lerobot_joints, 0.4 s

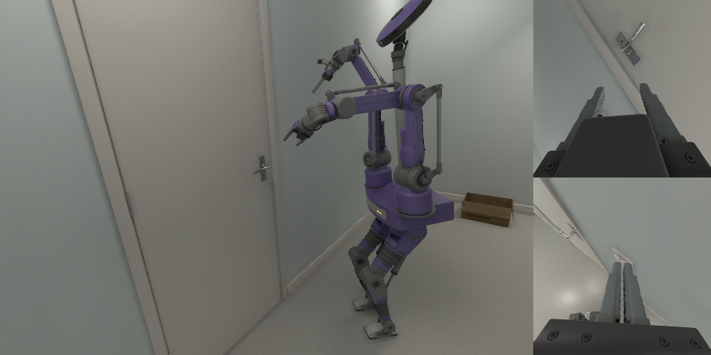R joints 74 -6 35 48 76 111, 255 -420 1407, 66 -3 -75, -16 -98 -10, 4. L joints 15 -1 85 62 79 55, 472 92 1192, 33 -79 -52, 88 6 46, 53. Torso joints 288. Camera 608 1229 1385, -1 -95 -30, -100 3 -8
{"right_j1.pos": 73.9, "right_j2.pos": -6.3, "right_j3.pos": 35.4, "right_j4.pos": 47.5, "right_j5.pos": 76.4, "right_j6.pos": 111.5, "right_grip.pos": 5, "left_j1.pos": 14.6, "left_j2.pos": -0.9, "left_j3.pos": 85.0, "left_j4.pos": 61.6, "left_j5.pos": 79.4, "left_j6.pos": 54.7, "left_grip.pos": 66, "t1.pos": 287.6}

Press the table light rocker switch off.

{"right_j1.pos": 54.2, "right_j2.pos": -10.6, "right_j3.pos": 36.0, "right_j4.pos": 33.2, "right_j5.pos": 61.9, "right_j6.pos": 131.1, "right_grip.pos": 0, "left_j1.pos": 4.1, "left_j2.pos": 4.8, "left_j3.pos": 86.4, "left_j4.pos": 50.4, "left_j5.pos": 67.6, "left_j6.pos": 49.3, "left_grip.pos": 66, "t1.pos": 287.6}
